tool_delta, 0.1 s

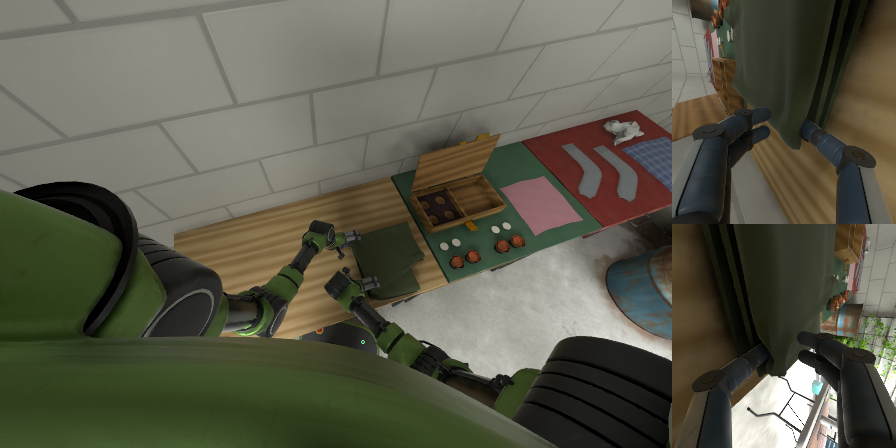R 145 940 214, 78 57 26, 54 -82 18, 29, tips 0 -24 145, 12 23 146, -12 23 146. L 83 940 407, 78 58 26, -55 82 -18, 30, tips 0 25 146, 12 -23 146, -12 -23 146. Base. Camera 1004, 0 89 46, 100 0 0

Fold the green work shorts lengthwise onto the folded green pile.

R500494492500500500501t500499500i500500500m500501500 L500507491500500500501t500501501i500499500m500500500 B500500500
